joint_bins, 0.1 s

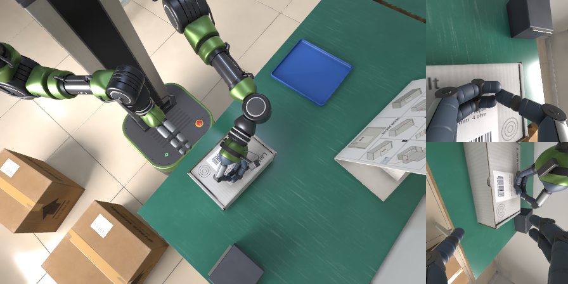R joints -34 -18 120 -6 -93 33, 426 -76 148, 77 0 -64, 64 0 77, 100, tips 0 -60 146, 12 57 148, -12 57 148. L joints -11 17 66 72 -70 67, 609 -45 101, 30 -49 -81, -17 -87 46, 0, tips 0 6 128, 12 -3 130, -12 -7 130. Torso joints 687. Base. Camera 721 -118 846, -30 16 -94, 70 70 -11

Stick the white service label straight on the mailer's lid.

142 125 134 131 123 115 255 128 128 128 128 129 128 128 129 128 128 128 125 129 129 126 0 128 127 128 128 129 128 128 129 128 128 128 128 128
